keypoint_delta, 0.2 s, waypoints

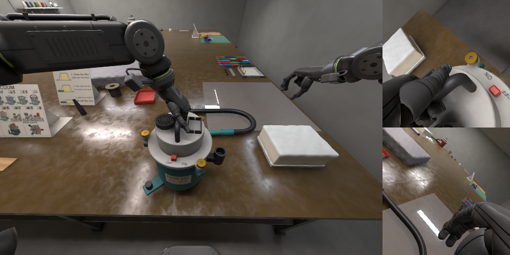R 344 217 411, -5 97 25, -20 -25 95, 32, tips 12 17 105, 20 62 105, 5 61 105, -8 34 55, -18 33 50. L -58 248 276, -33 94 0, -94 -33 3, 0, tips 53 -82 66, 19 -41 65, 4 -41 60, -10 -41 64, -26 -56 73. Base. Head 0 43. Camera 570, 0 69 73, 100 0 0

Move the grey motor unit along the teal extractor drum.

R500500499501500495499498504t500500500i500501500r500500499l500500500 L499491497505502504506501504t500501501i500501496m500500497r500501498l500501499 B500500500 E501500
